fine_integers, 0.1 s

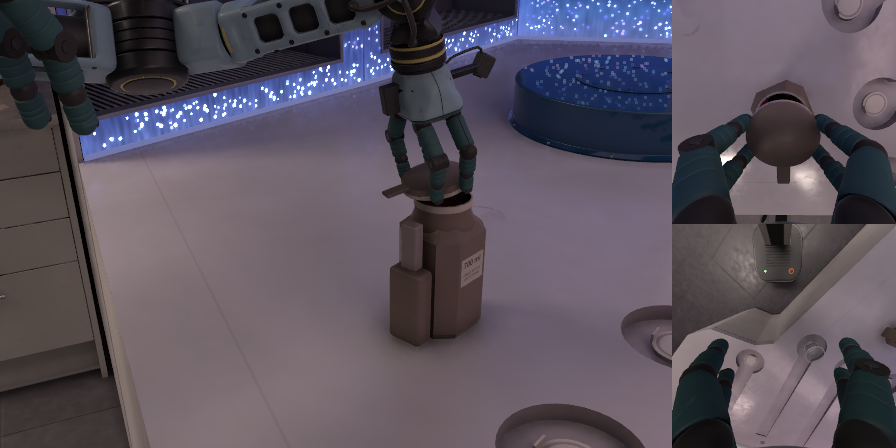R 409 53 396, 0 0 -100, 0 100 0, 112, tips 19 -66 131, 19 66 131, -19 66 131, -19 -66 131. L 523 566 201, 12 12 -99, 71 -71 0, 61, tips 19 38 130, 19 -40 131, -19 -39 131, -19 38 131. Camera 738 -213 517, -36 83 -42, 92 39 -3
40927,5329,39582,-15,-31401,38,11170,1859,-6583,13116,1857,6568,13122,-1857,6568,13122,-1857,-6567,13122,52306,56640,20130,-28337,-11729,-2359,6117,1939,3753,13033,1857,-3984,13097,-1857,-3925,13093,-1857,3784,13075

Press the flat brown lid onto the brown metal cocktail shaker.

40882,5293,39596,-17,-31412,20,11170,1859,-6583,13116,1857,6567,13123,-1857,6567,13123,-1857,-6567,13123,52713,57106,18871,-28161,-11658,-2768,4654,1875,639,12196,1957,913,11295,-1757,1069,11191,-1757,-920,11275
